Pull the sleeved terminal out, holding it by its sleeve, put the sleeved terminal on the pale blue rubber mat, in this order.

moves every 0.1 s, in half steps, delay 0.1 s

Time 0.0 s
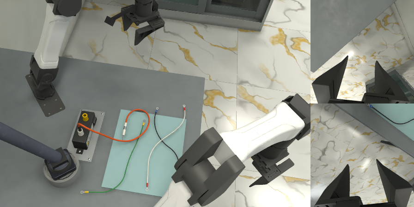C556 R565707332497600499446500584075 L485710458498600499446500584075

hold
L501498484500504496500
L505494460501512488493
L508486424500520478500
L512478389500528468496
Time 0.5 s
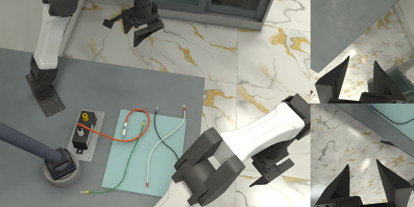C556 R565707332497600499446500584075 L486709453503600499451503587068

L510476366501534464500
L502478364501536464496
L492484367501536464500
L482486366501536462495
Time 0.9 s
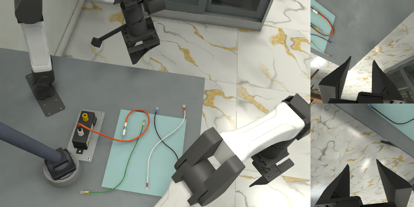C556 R565707332497600499446500584075 L488705427527596496474512596060

L466486369501534462500
L448486372501534462496
L431492382501536464500
L418500395501536464496
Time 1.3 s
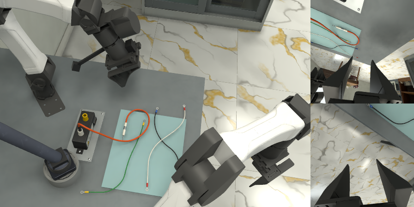C556 R565707332497600499446500584075 L481701400550586486502515599051

L409506403503534464500
L405508409503534464495
L400510416503534462500
L391512428501534462500
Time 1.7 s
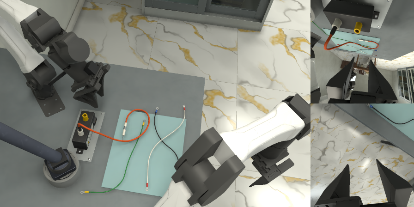C556 R565707332497600499446500584075 L463702380564571472530510595042

L398510442501532466500
L417504458502526474500
L448500476501516482500
L475498490499508490497
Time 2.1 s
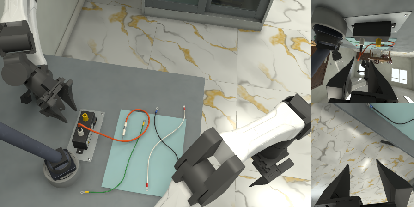C556 R565707332497600499446500584075 L445703369571557459549501587042

L494502500500502496497
L498504502502502500497
L500502502502500500500
hold
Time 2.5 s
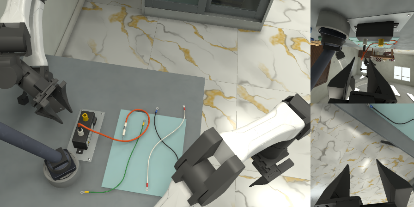C556 R565707332497600499446500584075 L443702368572555457551501586039

hold
L504502500500500500484
L517520493498500502500
L531540486496502504500
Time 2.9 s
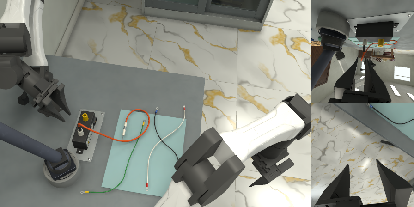C556 R565707332497600499446500584075 L444703368572555457551501586023

L537544485496502506500
L535534483494502506500
L527520484
L519518489
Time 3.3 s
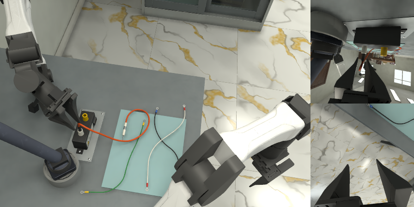C556 R565707332497600499446500584075 L451710365569556455551506586023

L510512495500500502500
L504508498
hold
L500502500500500500477
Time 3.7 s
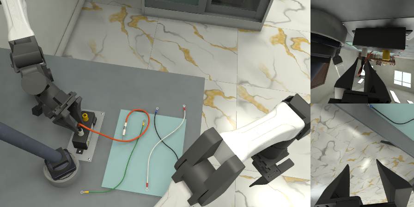C556 R565707332497600499446500584075 L452712364569556455551506586023

hold
hold
hold
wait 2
L498488498498502500500
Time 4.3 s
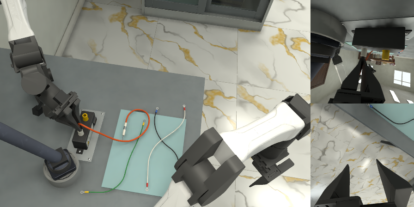C556 R565707332497600499446500584075 L453712364569556455551506586007

L496474498
L498456500496500498500
L498440500494500498500
L498432500
L498448500496502498500
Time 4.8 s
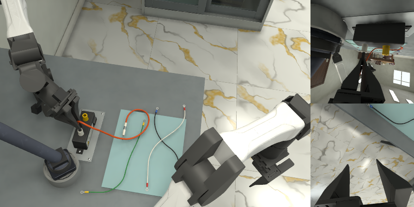C556 R565707332497600499446500584075 L452707364570555454551507586007

L496476502
hold
hold
hold
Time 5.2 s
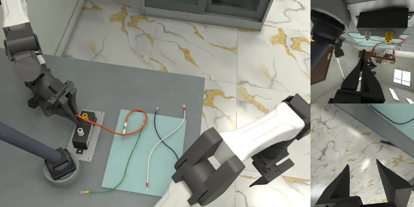C556 R565707332497600499446500584075 L452700364570554453552508585007

L522498498495492510500
L549500494490484521500
L581500490483474537500
L599504486480468547500
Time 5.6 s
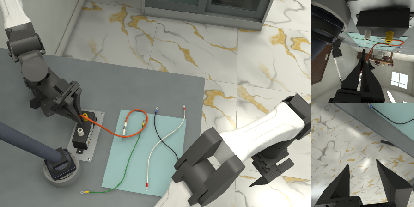C556 R565707332497600499446500584075 L456701364568558455546513588007

L613508487478462552500
L615514487480460557500
L615524487479458559500
L612536482480458557500
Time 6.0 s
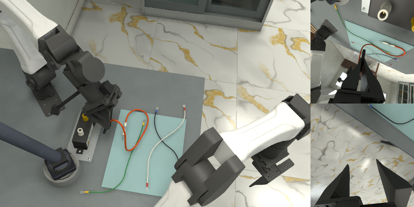C556 R565707332497600499446500584075 L477702361555573460517537591007

L602548480480460557500
L596554473479460561500
L585562462481460561500
L572566453481462559500
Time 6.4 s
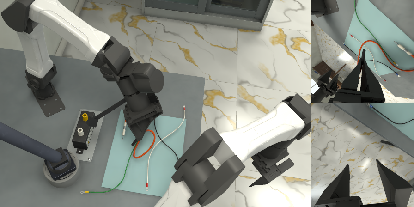C556 R565707332497600499446500584075 L498709356536584460477550584007

L556568450484464555500
L540564451484468549500
L527558456487476539500
L523550464492482529500
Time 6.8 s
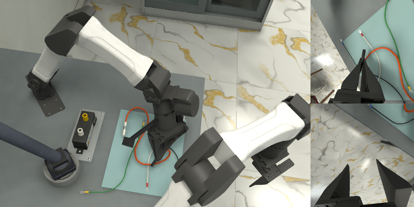C556 R565707332497600499446500584075 L511721346515588455441545567007

L520540473497488518500
L511532481
L501524490
hold
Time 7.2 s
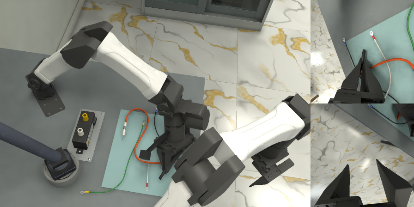C556 R565707332497600499446500584075 L516727340510587452431541559007

L490518499502502506500
hold
hold
L492518501
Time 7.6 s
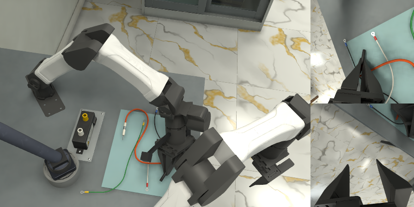C556 R565707332497600499446500584075 L516728339510587451431541559007

L492522501504500504514
L492516499
L494510502502500506521
L490510505
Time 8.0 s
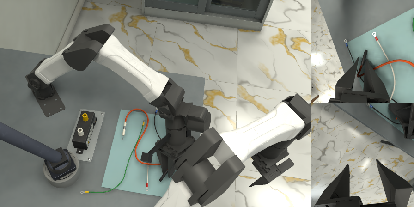C556 R565707332497600499446500584075 L517728339510586451431542559021

L486510505505502508500
L492500503
L496484502
L496458498
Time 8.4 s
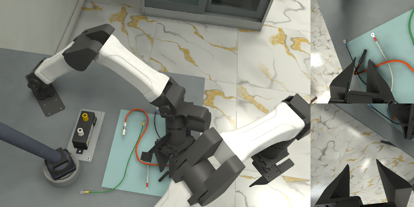C556 R565707332497600499446500584075 L516727339508587451430540559034

L498430500
L500402498
L502390498
L502420500
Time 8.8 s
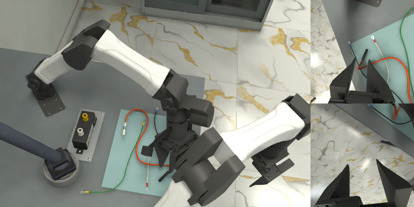C556 R565707332497600499446500584075 L515716339506588452430538560034

L498460500
hold
hold
hold
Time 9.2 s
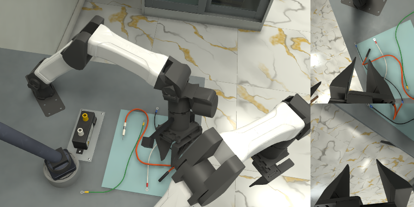C556 R565707332497600499446500584075 L515706339506587452430538560034

hold
hold
hold
hold
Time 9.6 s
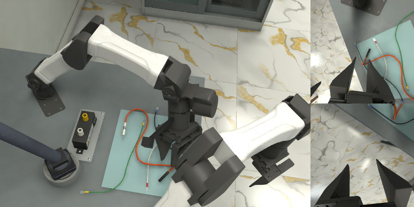C556 R565707332497600499446500584075 L515706339507587452430538560034

hold
hold
hold
hold
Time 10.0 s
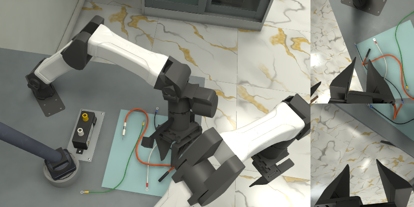C556 R565707332497600499446500584075 L515706339507587452430538560034

hold
hold
hold
hold
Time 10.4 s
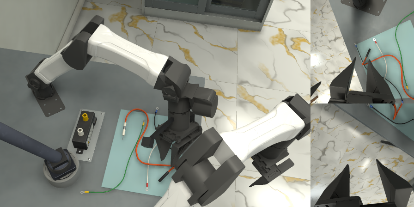C556 R565707332497600499446500584075 L515706339507587452430538560034

done
